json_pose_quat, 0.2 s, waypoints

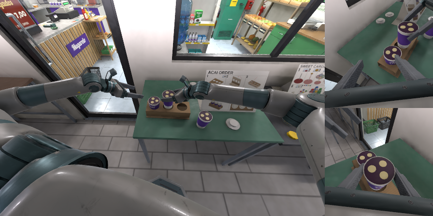R 620 183 168, 27 72 -64, 94 -35 0, 83. L 557 372 196, 66 -39 -64, -51 -86 1, 97. Base. Head 21 50. Camera 127 31 671, 59 23 -77, 36 -93 0
{"right": {"position": [0.620, 0.183, 0.168], "rotation": [0.242, -0.745, -0.516, -0.347], "gripper": 0.083}, "left": {"position": [0.557, 0.372, 0.196], "rotation": [0.114, 0.874, -0.238, 0.408], "gripper": 0.097}, "base": [0.000, 0.000, 0.000], "head": [0.369, 0.879]}

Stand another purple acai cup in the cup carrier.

{"right": {"position": [0.630, 0.186, 0.168], "rotation": [0.240, -0.745, -0.515, -0.349], "gripper": 0.075}}
